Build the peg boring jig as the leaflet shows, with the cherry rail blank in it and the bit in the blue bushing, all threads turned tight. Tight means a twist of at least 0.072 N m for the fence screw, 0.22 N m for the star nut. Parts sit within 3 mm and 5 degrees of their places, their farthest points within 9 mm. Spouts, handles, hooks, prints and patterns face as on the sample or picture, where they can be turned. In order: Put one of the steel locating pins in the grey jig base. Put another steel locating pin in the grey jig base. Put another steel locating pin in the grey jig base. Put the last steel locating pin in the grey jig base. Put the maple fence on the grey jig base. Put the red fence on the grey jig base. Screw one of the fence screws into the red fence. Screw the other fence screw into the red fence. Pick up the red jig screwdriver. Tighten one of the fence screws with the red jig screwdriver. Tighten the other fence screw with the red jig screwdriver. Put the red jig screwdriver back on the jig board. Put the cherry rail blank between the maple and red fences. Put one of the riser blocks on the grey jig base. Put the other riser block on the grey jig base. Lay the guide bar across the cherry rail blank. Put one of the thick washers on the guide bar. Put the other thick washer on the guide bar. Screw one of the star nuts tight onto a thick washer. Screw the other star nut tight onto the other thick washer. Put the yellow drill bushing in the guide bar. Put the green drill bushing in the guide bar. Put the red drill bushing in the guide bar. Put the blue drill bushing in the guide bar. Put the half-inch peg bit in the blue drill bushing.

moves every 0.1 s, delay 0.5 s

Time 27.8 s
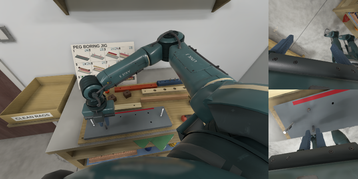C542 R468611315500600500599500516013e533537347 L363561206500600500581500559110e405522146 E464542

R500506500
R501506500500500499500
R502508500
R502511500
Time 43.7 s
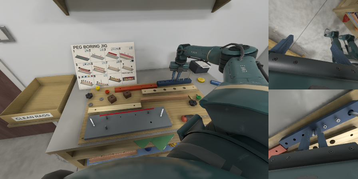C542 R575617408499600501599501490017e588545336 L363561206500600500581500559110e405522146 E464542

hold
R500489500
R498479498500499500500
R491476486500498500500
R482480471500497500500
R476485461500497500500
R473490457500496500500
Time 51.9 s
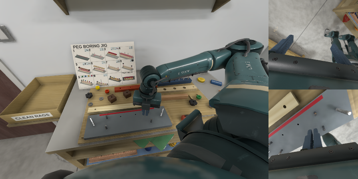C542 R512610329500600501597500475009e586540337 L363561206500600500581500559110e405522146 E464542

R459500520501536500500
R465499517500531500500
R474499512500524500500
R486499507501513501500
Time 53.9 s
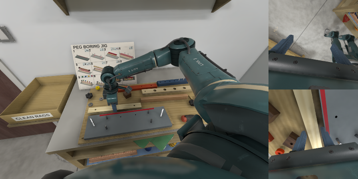C542 R474622347500600500514500401042e545544348 L363561206500600500581500559110e405522146 E464542

R500500500500500500463
hold
hold
hold
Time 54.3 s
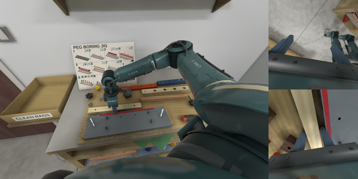C542 R474625347500600500514500401042e545546348 L363561206500600500581500559110e405522146 E464542

R500489500
R501477499
R503465496
R508460489
R515460480500499500500
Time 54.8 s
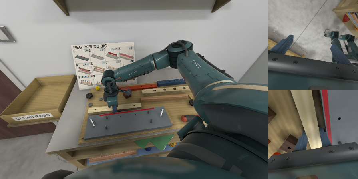C542 R474625347500600500514500401034e545546348 L363561206500600500581500559110e405522146 E464542

R523464471e523481496
R528471465e525483495
R530479461499499499500
R531490459
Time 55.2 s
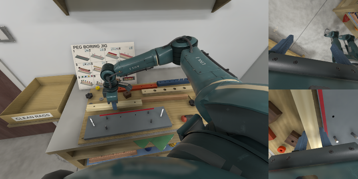C542 R475615345499600500514501401034e547542348 L363561206500600500581500559110e405522146 E464542

R529501461500499500500
R520513473500499500500
R510521487
R503516496
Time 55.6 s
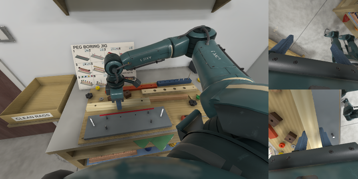C542 R485601333499600501515501401034e556534347 L363562206501600500581500559110e405522146 E464542

hold
hold
hold
R500509500
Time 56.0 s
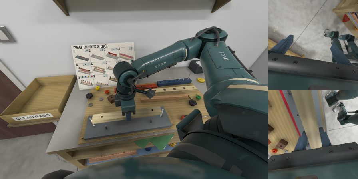C542 R495603320500600501516501401034e564535346 L363562206500600500581500559110e405522146 E464542

R500518500e496505501
R500521500
R500517501
R500513500
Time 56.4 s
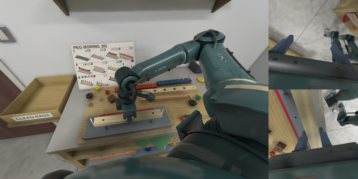C542 R495606319500600500516500401034e564537346 L363562206500600500581500559110e405522146 E464542

R500509500
R500504500
R501502500
hold
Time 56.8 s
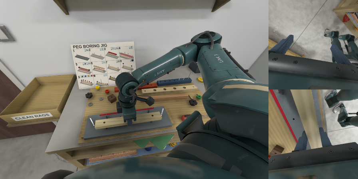C542 R495612319500600500516500401034e563538346 L363561206500600500581500559110e405522146 E464542

hold
R501504500
R501508500
R500511500
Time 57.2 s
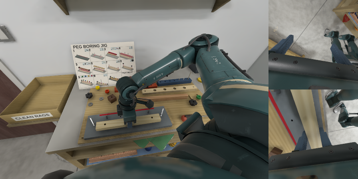C542 R495615319500600501516501401034e562540346 L363561206500600500581500559110e405522146 E464542

R500511500
R501510500
R501509500
R501507500
hold
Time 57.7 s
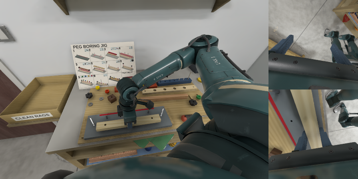C542 R495617319500600501516501401035e562541347 L363561206500600500581500559110e405522146 E464542

hold
R500502500
R500501500500500500510
R500500500500500500508
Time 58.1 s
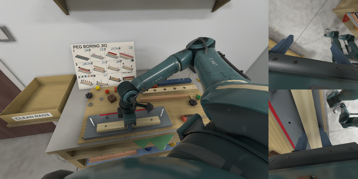C542 R495620319500600501516501401035e561543347 L363561206500600500581500559110e405522146 E464542

hold
hold
R499498500
R500488501
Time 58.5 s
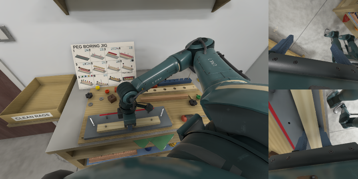C542 R495621319500600501516501401035e561543347 L363561206500600500581500559110e405522146 E464542

R500478505
R502476521
R504481538500500500509e520489494
R506489549e520494494
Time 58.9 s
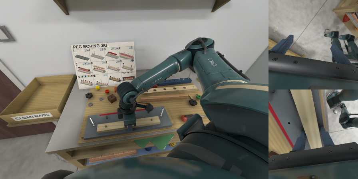C542 R495621319500600501516501401042e561543347 L363561206500600500581500559110e405522146 E464542

R507495552e515497495
R507498553
R506498554
R506498554
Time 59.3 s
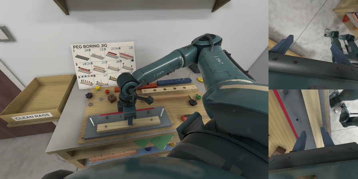C542 R496613325500600501516501401042e564540346 L363561206501600500581500559110e405522146 E464542

R506498553
R507497553
R507497554
R506497553500500500500
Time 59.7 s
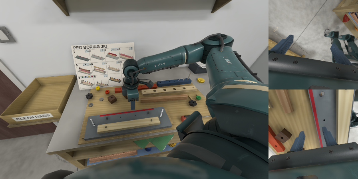C542 R498611347500600500516500401051e571539344 L363562206500600500581500559110e405522146 E464542

R505498551
R505498542
R504498531
R502499517
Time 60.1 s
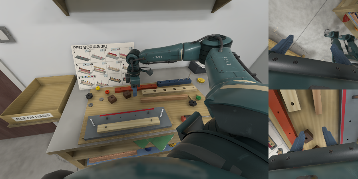C542 R501610370500600500516500401051e571540344 L363562206500600500581500559110e405522146 E464542

hold
hold
hold
R500512501
